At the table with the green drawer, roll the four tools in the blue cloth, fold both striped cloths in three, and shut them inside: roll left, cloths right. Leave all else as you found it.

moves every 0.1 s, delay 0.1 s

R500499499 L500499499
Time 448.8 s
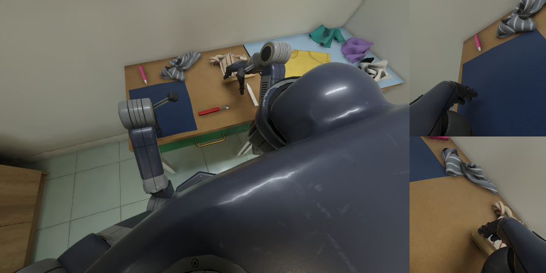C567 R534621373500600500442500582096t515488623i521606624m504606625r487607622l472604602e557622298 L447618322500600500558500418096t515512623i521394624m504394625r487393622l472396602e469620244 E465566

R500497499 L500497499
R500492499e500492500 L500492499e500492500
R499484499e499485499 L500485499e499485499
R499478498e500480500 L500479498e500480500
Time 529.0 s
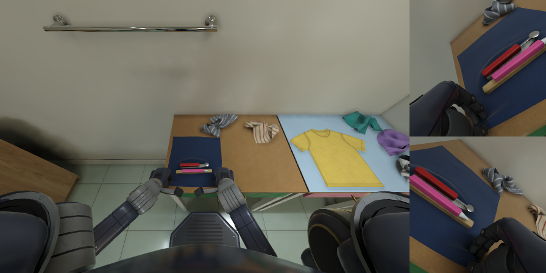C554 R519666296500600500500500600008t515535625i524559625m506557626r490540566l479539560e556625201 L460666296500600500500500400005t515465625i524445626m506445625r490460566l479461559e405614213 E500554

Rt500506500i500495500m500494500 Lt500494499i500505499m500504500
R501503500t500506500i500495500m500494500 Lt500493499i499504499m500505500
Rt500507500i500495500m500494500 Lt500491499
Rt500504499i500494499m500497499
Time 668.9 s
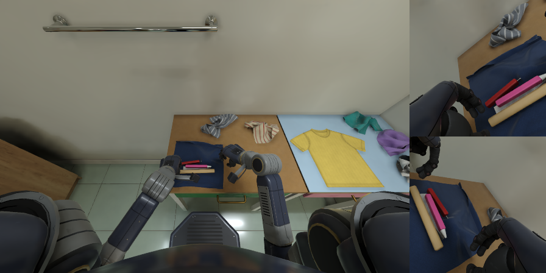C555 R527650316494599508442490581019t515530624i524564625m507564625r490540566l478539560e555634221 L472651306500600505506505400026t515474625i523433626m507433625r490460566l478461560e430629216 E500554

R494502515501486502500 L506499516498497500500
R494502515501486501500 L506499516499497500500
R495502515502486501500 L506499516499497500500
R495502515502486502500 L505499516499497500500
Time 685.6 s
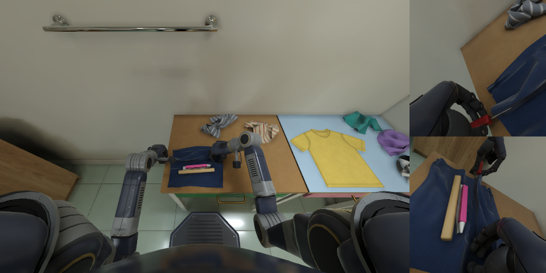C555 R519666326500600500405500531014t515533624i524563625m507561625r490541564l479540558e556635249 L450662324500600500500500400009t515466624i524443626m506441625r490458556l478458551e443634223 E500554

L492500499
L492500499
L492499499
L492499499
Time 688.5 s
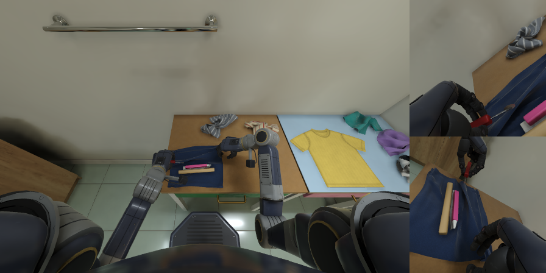C555 R528655324494600503407493536020t515529624i524564625m507564625r490540566l479539560e556635247 L463652316500595530501530405009t515466624i524443625m506441625r490458556l478458551e434624203 E500554

R517490496501502504500 L525499491508500500500e501495492
R518490496501503503500 L525499491508500500500e502496493
R517490496501503503500 L525499491508500500500e504498494
R517491496501502503500 L525499491508500500500
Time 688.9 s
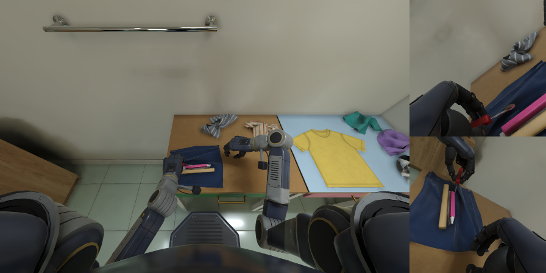C555 R536650323488599506409487539020t515529624i524564625m507564625r490540566l479539560e556636246 L476652312500590543500543410009t515466624i524443625m506441625r490458556l478458551e435622199 E500554

R518493495501501504500 L525500491508500500500
R518495495502501505500 L524503493509500500500
R517497494502501505500 L521507495509500500500
R516499494502500504500 L519510496508500500500
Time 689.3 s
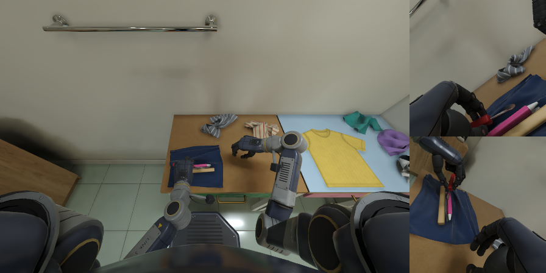C555 R543647321483598508411481541020t515529624i524564625m507564625r490540566l479539560e557636246 L485652310500585552500552415009t515466624i524443625m506441625r490458556l478458551e436622199 E500554

R512500496502500503500 L513509497505500499500
R508500497501500502500 L508506498503501499500
hold
hold
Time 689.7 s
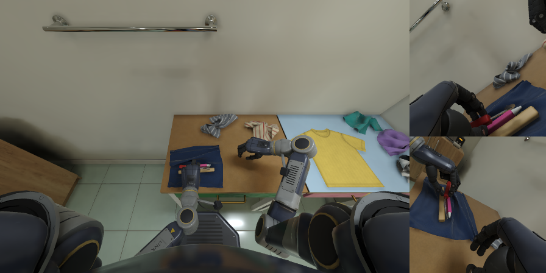C555 R549646320477597511412474541020t515529624i524564625m507564625r490540566l479539560e556636245 L493656309500580561500561420009t515466624i524443625m506441625r490458556l478458551e435624202 E500554

hold
L500500499
L500500499500499500500
L500502500500496499500
L500504501501494498500
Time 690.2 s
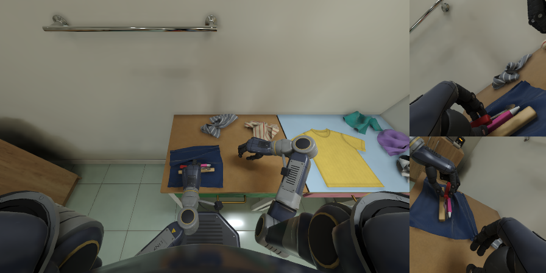C555 R550646319477597511412474541020t515529624i524564625m507564625r490540566l479539560e556636245 L493656309500579561500561421009t515466624i524443625m506441625r490458556l478458551e436624203 E500554

L500506501501493497500
L500507500500492497500
L499506499500495498500
L499505499
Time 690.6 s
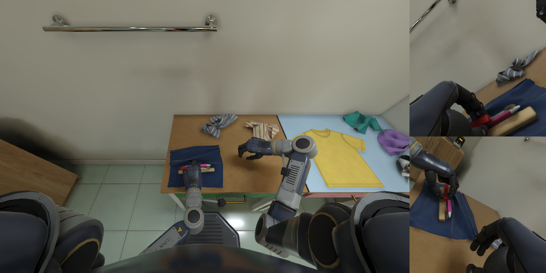C555 R550646319477597511412474541020t515529624i524564625m507564625r490540566l479539560e556636245 L493659309497579562511561422009t515466624i524443625m506441625r490458556l478458551e438627206 E500554

L500504499
L500503499
hold
hold
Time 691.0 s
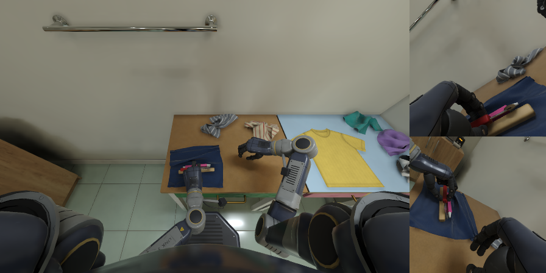C555 R550646319477597511412474541020t515529624i524564625m507564625r490540566l479539560e556636245 L493660309497579562513562422009t514466624i525443625m506441625r490458556l478458551e438627207 E500554

hold
hold
Lt501491497i499505498m500504498
Lt499500500i500501500m500501500
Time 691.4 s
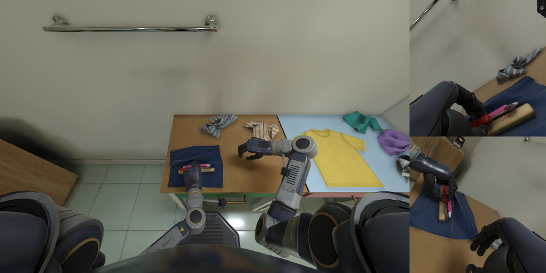C555 R550646319477597511412474541020t515529624i524564625m507564625r490540566l479539560e556636245 L493661309497579562513562422009t515466624i525443626m506441625r490458556l478458551e438627207 E500554

Lt500502500i500499500m500499500
Lt500503500i500498500m500498500
Lt500504500i500497499m500497499
hold
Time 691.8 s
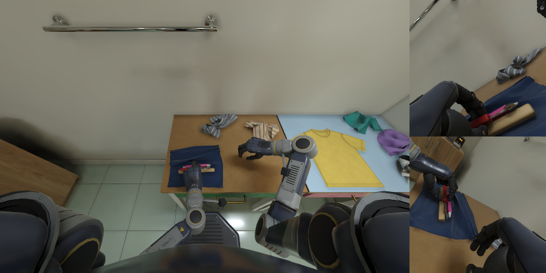C555 R550646319477597511412474541020t515529624i524564625m507564625r490540566l479539560e556636245 L493661309497579562513562422013t515467624i525440626m507438625r490458556l478458551e438627207 E500554

Lt500504501i500498500
Lt500505500m500500501
Lt500505500m500501500
Lt500505501
